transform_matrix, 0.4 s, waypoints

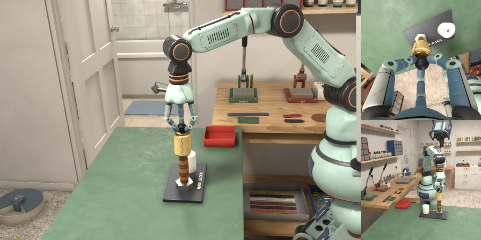R 469 354 240, 0 0 -100, -63 -77 0, 24, tips 0 -18 147, 19 12 146, -17 10 147. Base. Camera 51 1406 765, 34 -85 -41, -94 -35 -5
matrix: 0.774 -0.633 0.000 0.469 -0.633 -0.774 -0.005 0.354 0.003 0.003 -1.000 0.240; gripper: 0.024; thumb: 0.000 -0.018 0.147; index: 0.019 0.012 0.146; middle: -0.017 0.010 0.147
base: 0.000 0.000 0.000

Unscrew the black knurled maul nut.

matrix: 1.000 0.029 -0.001 0.469 0.029 -1.000 -0.006 0.354 -0.001 0.006 -1.000 0.241; gripper: 0.009; thumb: 0.000 -0.008 0.142; index: 0.007 0.004 0.140; middle: -0.007 0.004 0.141
